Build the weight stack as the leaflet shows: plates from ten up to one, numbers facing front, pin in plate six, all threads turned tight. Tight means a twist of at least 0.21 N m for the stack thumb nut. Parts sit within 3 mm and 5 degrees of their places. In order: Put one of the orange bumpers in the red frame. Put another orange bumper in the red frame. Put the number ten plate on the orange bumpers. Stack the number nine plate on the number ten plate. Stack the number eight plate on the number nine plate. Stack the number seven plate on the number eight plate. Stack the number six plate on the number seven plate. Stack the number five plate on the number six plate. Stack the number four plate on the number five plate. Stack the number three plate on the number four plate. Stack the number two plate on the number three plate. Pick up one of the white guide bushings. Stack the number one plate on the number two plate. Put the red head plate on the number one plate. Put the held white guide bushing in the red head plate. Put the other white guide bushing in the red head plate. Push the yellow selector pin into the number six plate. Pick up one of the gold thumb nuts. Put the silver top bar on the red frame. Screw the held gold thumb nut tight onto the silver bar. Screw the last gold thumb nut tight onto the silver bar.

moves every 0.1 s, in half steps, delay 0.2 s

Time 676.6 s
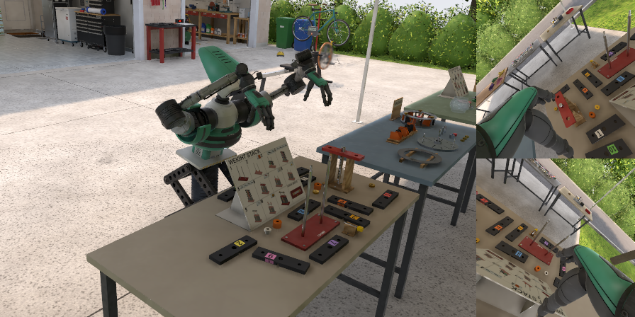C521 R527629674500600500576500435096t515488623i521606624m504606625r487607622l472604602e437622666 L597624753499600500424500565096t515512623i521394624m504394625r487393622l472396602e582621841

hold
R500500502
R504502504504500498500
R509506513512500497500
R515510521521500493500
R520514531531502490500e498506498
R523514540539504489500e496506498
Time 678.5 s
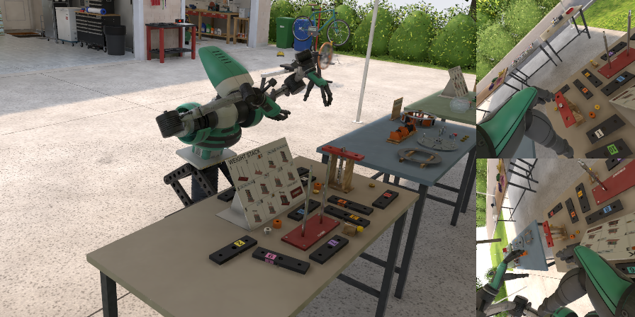C521 R552609706545479587554584492096t515488623i521606624m504606625r487607622l472604602e437633663 L597624753499600500424499565096t515512623i521394624m504394625r487393622l472396602e582621841

R557438378658540535500e500524494
R559454348664540536500e504518496
R554472327664540532500
R543488317663540526500
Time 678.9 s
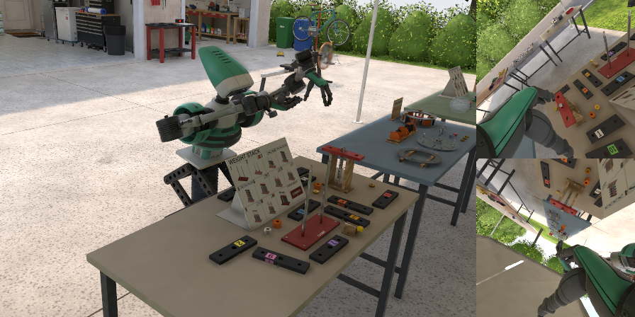C521 R562595685570434527543569558096t515488623i521606624m504606625r487607622l472604602e437636662 L597624753499600500424499565096t515512623i521394624m504394625r487393622l472396602e582621841

R529498318657540519500
R512506326650540511500
R497516343644538504500
R486530365640538498500e524486502
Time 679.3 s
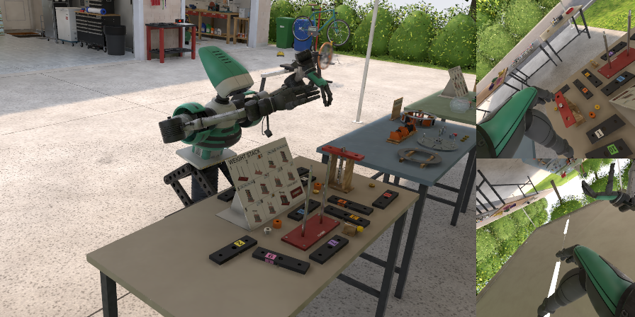C521 R571595641573474437561482577096t515488623i521606624m504606625r487607622l472604602e441636661 L597624753499600500424499565096t515512623i521394624m504394625r487393622l472396602e582621841

R478538392635538496500e522482504
R474546418627538493500e524482504
R472552444621538493500e520482505
R470556464613538492500e520480505
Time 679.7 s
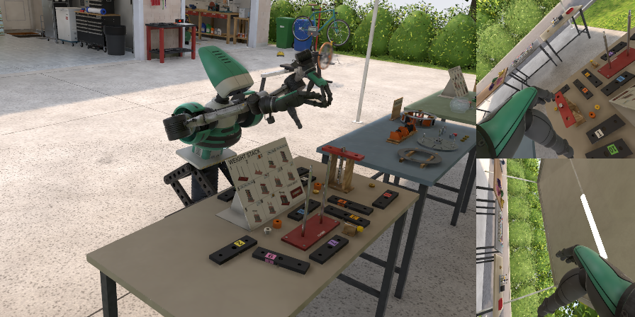C521 R567605617555543428572432515096t515488623i521606624m504606625r487607622l472604602e445633662 L597624753499600500424499565096t515512623i521394624m504394625r487393622l472396602e582621841

R471550484605536493500e522478506
R472546500595534495500e518486505
R473538514586532498500e518488505
R475532520576530499500e516486505
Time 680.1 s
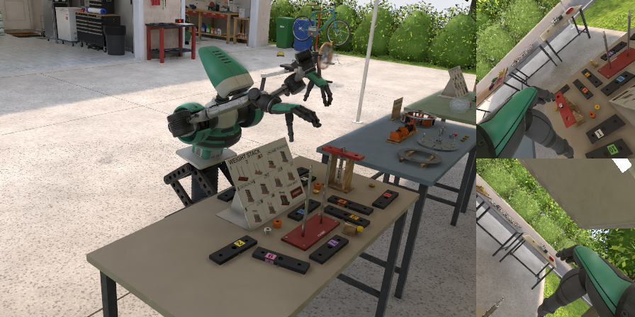C521 R560618614544583465564444448096t515488623i521606624m504606625r487607622l472604602e449630663 L597624753499600500424499565096t515512623i521394624m504394625r487393622l472396602e582621841

R478524527566526501500e514486505
R478520527558522502500e512486505
R482516527548520503500
R484512523538516505500
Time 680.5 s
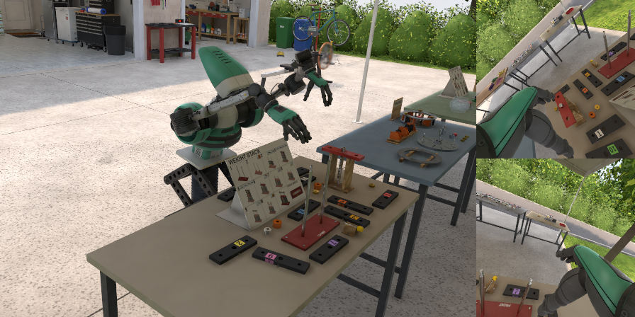C521 R556624619542591497552473419096t515488623i521606624m504606625r487607622l472604602e451628663 L597624753499600500424499565096t515512623i521394624m504394625r487393622l472396602e582621841

R489506519530512504500
R491502513520508503500
R495500508510504503500
hold
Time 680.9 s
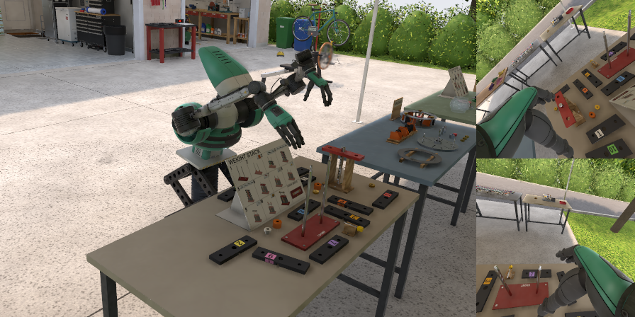C521 R553626624540590516543497410096t515488623i521606624m504606625r487607622l472604602e453627664 L597624753499600500424499565096t515512623i521394624m504394625r487393622l472396602e582621841

hold
R500500500500500500500
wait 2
Rr500498500
Ri501500500m501500500r500475500l501490505
Ri502500500m502500500r501445484l504460505
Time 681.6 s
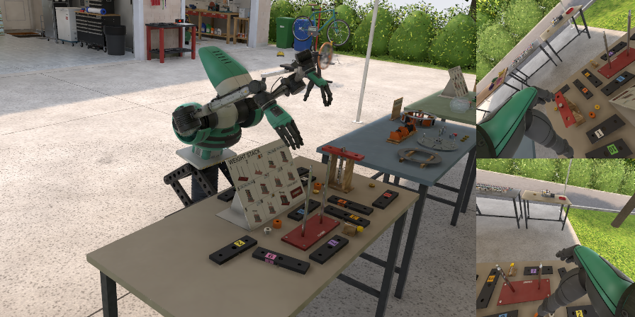C521 R553626625540590518542500409096t515488623i521606624m504606625r487606622l472604602e453626664 L597624753499600500424499565096t515512623i521394624m504394625r487393622l472396602e582621841

Rr502440459l507438484
Ri502500500r502460446l506447458
Rl503474457
Rl500496472
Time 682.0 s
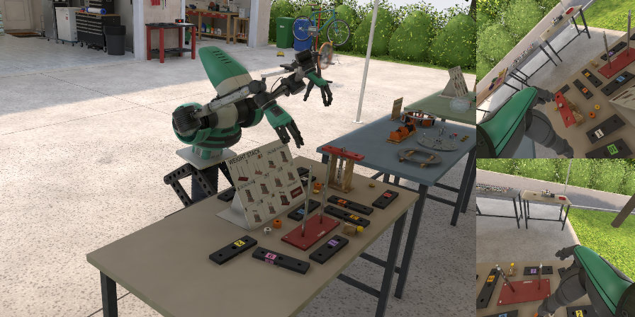C521 R553626625540590518542500409096t515488623i523606624m506606625r489546595l477552600e453626664 L597624753499600500424499565096t515512623i521394624m504394625r487393622l472396602e582621841

Rl500500492
R500502500t500503501i500494501m500497500r500500498l501500495
R500510500t500509501i500488501m500491500
R500524502t500511501i500486501m500488500
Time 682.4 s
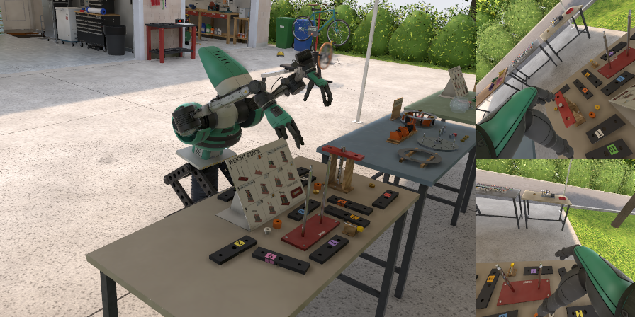C521 R553626625540590518542500409096t515488623i524605624m506606625r490540567l478539563e453626664 L597624753499600500424499565096t515512623i521394624m504394625r487393622l472396602e582621841

R498538502t500511500i500488500m500488500
R498548500t500511500i500489500m500488500
R498542500t500512500i500496500m500488500
R500530500t500507500i500496500m500495500
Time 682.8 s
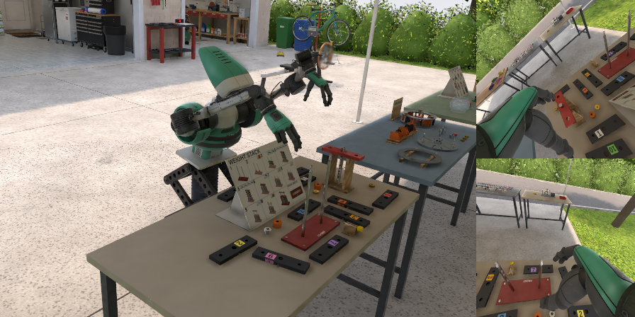C521 R553633625540590518542500409073t515502624i524587626m506591625r490540566l479539560e451630663 L597624753499600500424499565096t515512623i521394624m504394625r487393622l472396602e582621841

R500516502502500498500t500505500i500497500m501495500
Rt500503500i500498500m500498500l500500499e492496501
Rt500513499i499494499m500493499r500500498l500500498
Rt500503500i500498500m500498500r501500500l500500499
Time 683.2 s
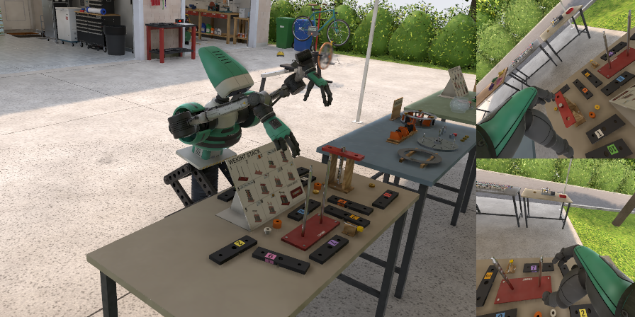C521 R553638625540590519542500409059t515509624i524583626m506584625r490540566l479539560e449632662 L597624753499600500424499565096t515512623i521394624m504394625r487393622l472396602e582621841

Rt500510499i500494499m500494499r500500499l500501498
Rt500494500i501502500m500502500r500500502l500500501
Rm500502500r500500501 B499503500
R500498500 B497509500
B495515500
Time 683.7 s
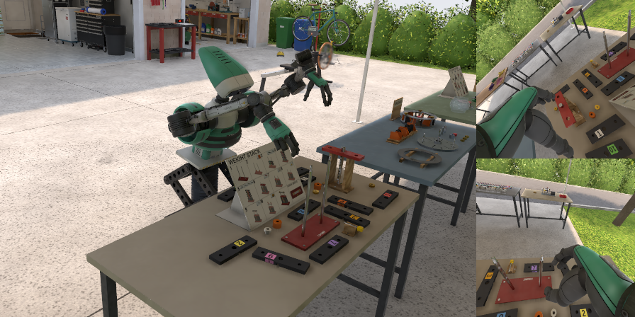C521 R553637625540590519542500409045t515518624i524578625m506579625r490540565l478539558e448631662 L597624753499600500424499565096t515512623i521394624m504394625r487393622l472396602e582621841

B494521501
B492527501
B490533501
B488538501
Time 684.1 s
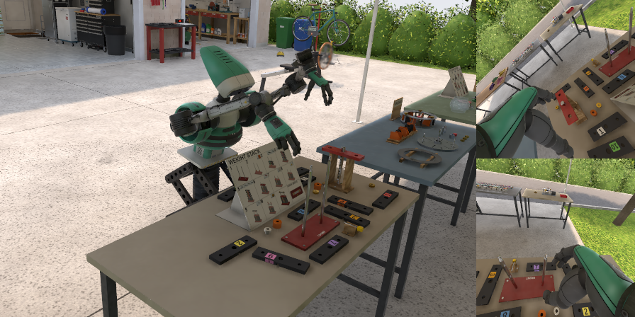C521 R555637630540589519542500409055t515511624i524582625m506582625r490540566l478539560e451631667 L599624758499600500424499565096t515512623i521394624m504394625r487393622l472396602e584621846

B487542501
B486546501
B485550501
B484553501
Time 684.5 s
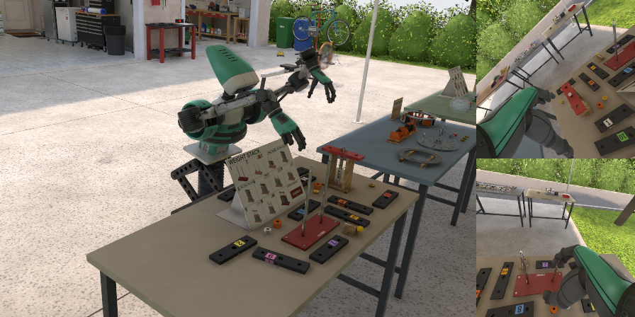C521 R562638644540589519543500409056t515511624i524582625m506582625r490540566l478539560e458631682 L605624773499600500424499565096t515512623i521394624m504394625r487393622l472396602e590621860

B483556501
B482557501
B481559502
B481559502
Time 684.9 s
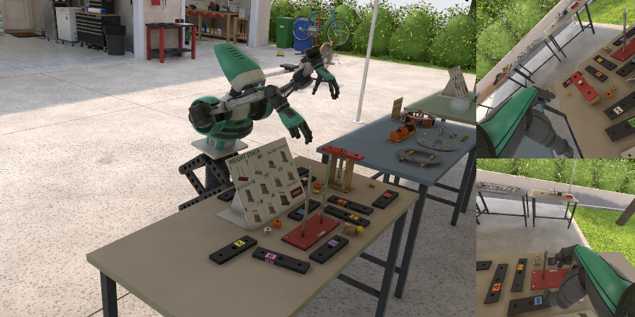C521 R572637665540590519543500410056t515511624i524582625m506582625r490540566l478539560e467631702 L615624793499600500424499565096t515512623i521394624m504394625r487393622l472396602e599621881

B482560502
B482559501
B483558501
B483555501
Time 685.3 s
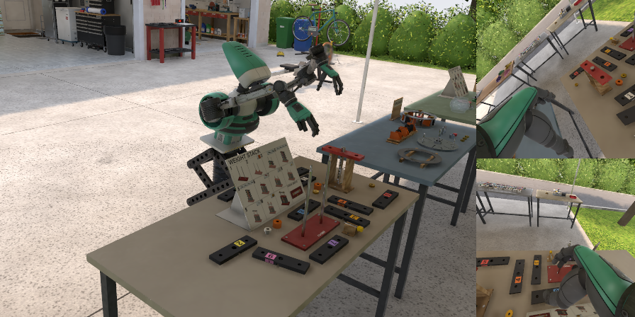C521 R582637689540590519543500410056t515511624i524582625m506582625r490540566l478539560e478631725 L625624818499600500424500565096t515512623i521394624m504394625r487393622l472396602e609621905

B484553501
B484550501
B486546501
B487542501
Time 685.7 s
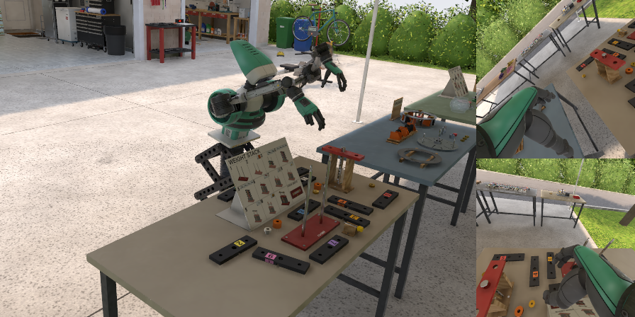C521 R593637711540590520543500410056t515511624i524582625m506582625r490540566l478539560e487631747 L635624840499600500423499564096t515512623i521394624m504394625r487393622l472396602e618621927

L498498498 B489537501
B490532501
B492526501
B493521501
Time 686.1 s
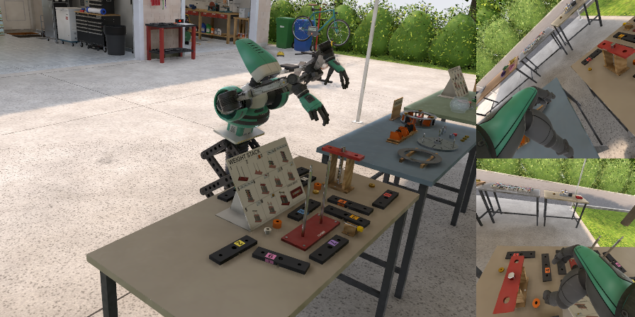C521 R601637730540590520544500410056t515511624i524582625m506582625r490540566l478539560e496631766 L643624859499600500423499564096t515512623i521394624m504394625r487393622l472396602e627621947

B495515500
B497509500
hold
hold
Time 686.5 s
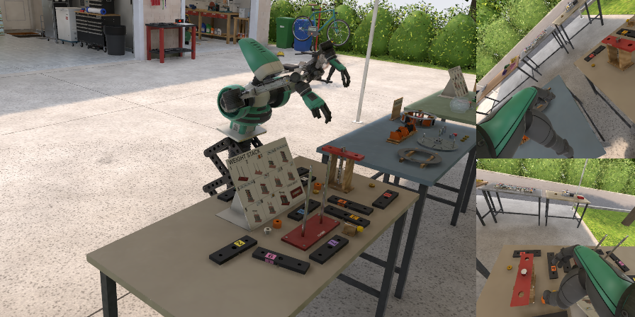C521 R604637738540590520544500410056t515511624i524582625m506582625r490540566l478539560e499631773 L646624867499600500423500564096t515512623i521394624m504394625r487393622l472396602e629621954

hold
hold
hold
R500514502
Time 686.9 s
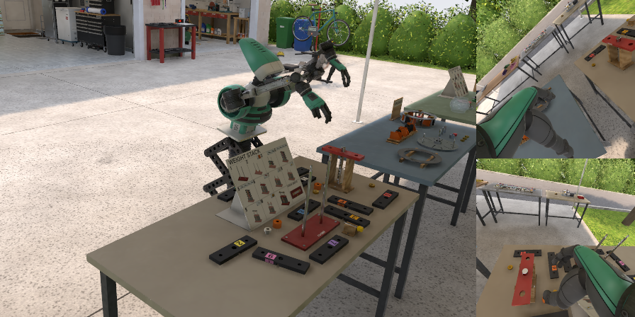C521 R604638737540590520544500410056t515511624i524582625m506582625r490540566l478539560e499631773 L646624867499600500423499564096t515512623i521394624m504394625r487393622l472396602e629621954

R500536500
R500568500
R500592500
R500616500
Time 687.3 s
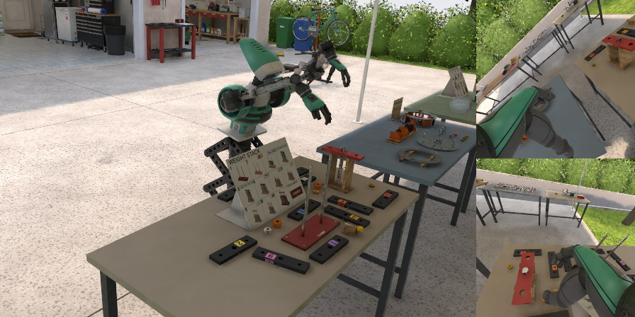C521 R604641738540590520544500410056t515511624i524582625m506582625r490540566l478539560e498632772 L646624867499600500423499564096t515512623i521394624m504394625r487393622l472396602e629621954

R500626502e474538492
R500632502e478538494
R500630502e480536497
R498630502e486536497
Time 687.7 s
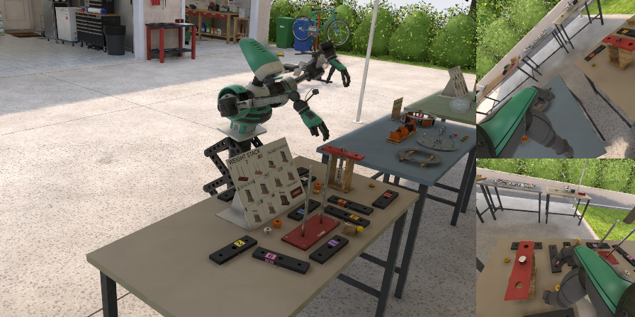C521 R605662738540590520544500410056t515511624i524582625m506582625r490540566l478539560e493640771 L646624867499600500423499564096t515512623i521394624m504394625r487393622l472396602e629622954

R498630502
R498622500
R500608502498498502500
R500580502
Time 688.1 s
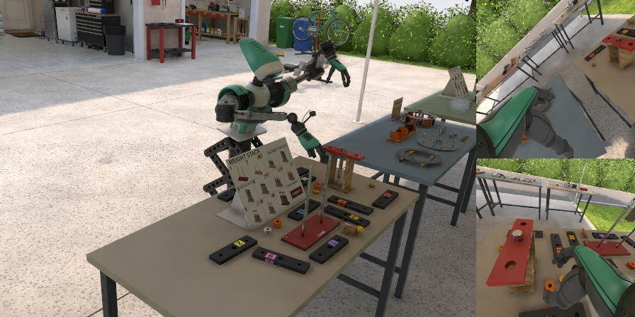C521 R605692738540589520544501410056t515511624i524582625m506582625r490540566l478539560e490650770 L646624867499600500423499564096t515512623i521394624m504394625r487393622l472396602e629622954

R500552502500500500500
R500524500
hold
hold
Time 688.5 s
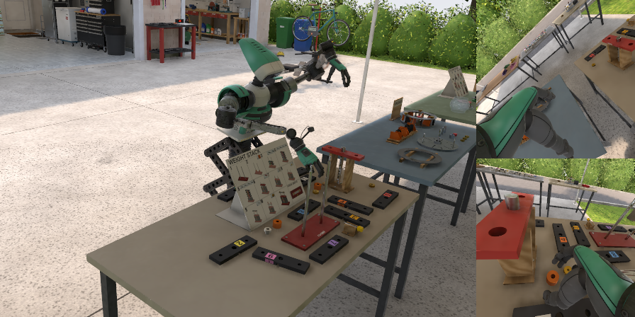C521 R605707738539590520545500410056t515511624i524582625m506582625r490540566l478539560e491653770 L646624867499600500423499564096t515512623i521394624m504394625r487393622l472396602e629621954

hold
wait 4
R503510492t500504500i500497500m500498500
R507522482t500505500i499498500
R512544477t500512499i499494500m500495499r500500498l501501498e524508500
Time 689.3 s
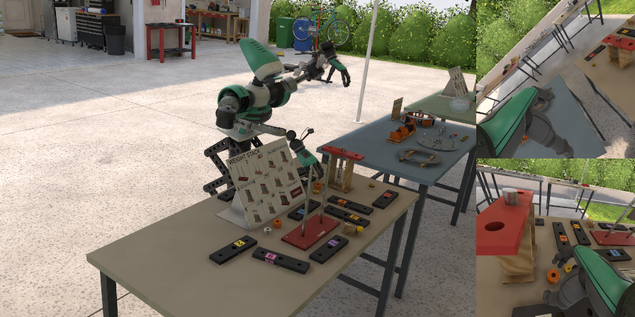C521 R605708738539590520544500410056t515511624i524582625m506582625r490540566l478539560e491654770 L646624867499600500423499564096t515512623i521394624m504394625r487393622l472396602e629621954

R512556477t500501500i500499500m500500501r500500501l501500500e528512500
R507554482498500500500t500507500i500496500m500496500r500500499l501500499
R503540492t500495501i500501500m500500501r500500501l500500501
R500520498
